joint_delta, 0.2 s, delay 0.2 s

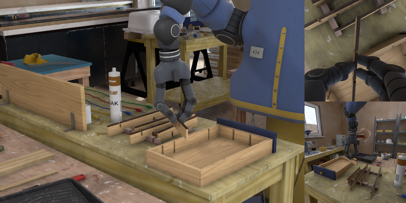R joints 128 11 -124 100 -56 38 28, 721 51 110, -9 4 -99, -86 49 10, 0, tips 0 -11 176, 15 11 178, -15 11 178. Torso joints 451. Camera 1707 989 550, -66 -70 -28, -72 69 -2

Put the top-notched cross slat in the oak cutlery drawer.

R499378464382536571250500t500520489i500482492m500482492
